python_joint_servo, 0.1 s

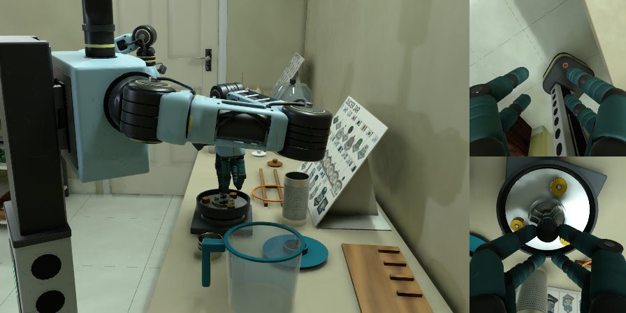R joints 82 34 -87 126 -99 93 -163, 338 -62 103, 4 -1 -100, 26 97 0, 19, tips 18 -18 130, 19 18 130, -19 12 129, -19 -11 129. L joints 122 106 -98 134 -80 112 -32, 289 392 215, 0 0 -100, 47 -88 0, 42, tips 18 29 131, 19 -29 131, -19 -29 131, -19 29 131. Torso joints 677. Base. Camera -199 -992 521, 48 82 -31, 87 -50 2
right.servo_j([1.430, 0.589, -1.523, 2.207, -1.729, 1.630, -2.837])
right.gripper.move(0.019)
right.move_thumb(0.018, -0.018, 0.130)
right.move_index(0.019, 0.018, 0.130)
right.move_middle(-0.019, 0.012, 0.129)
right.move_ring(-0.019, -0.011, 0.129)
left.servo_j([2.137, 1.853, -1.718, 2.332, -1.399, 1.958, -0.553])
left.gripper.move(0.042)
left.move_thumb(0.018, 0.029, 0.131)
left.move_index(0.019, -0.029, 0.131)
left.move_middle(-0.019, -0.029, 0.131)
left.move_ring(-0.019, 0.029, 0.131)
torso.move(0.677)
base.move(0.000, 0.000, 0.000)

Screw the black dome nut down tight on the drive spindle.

right.servo_j([1.430, 0.589, -1.521, 2.209, -1.726, 1.635, -2.801])
right.gripper.move(0.003)
right.move_thumb(0.018, 0.002, 0.121)
right.move_index(0.019, -0.011, 0.115)
right.move_middle(-0.019, -0.013, 0.115)
right.move_ring(-0.019, 0.012, 0.115)
left.gripper.move(0.043)
left.move_middle(-0.019, -0.030, 0.131)
